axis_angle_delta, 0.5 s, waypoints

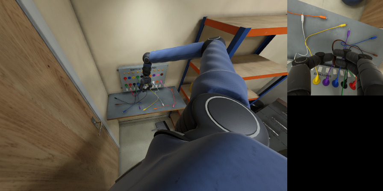R 638 -597 200, 5 3 -100, 38 93 5, 0, tips 0 -16 160, 15 3 160, -15 12 161. Base. Head -44 46. Camera 113 -67 912, 49 -48 -73, -70 -72 0

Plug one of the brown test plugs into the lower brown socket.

position: 1.5 -11.7 -2.1; rotation: -0.10 0.07 -0.99 12.1; gripper: 0.0; thumb: 0.0 1.9 -1.3; index: 0.0 -1.3 -0.8; middle: 0.0 -1.6 -0.9
base: 0.0 0.0 0.0
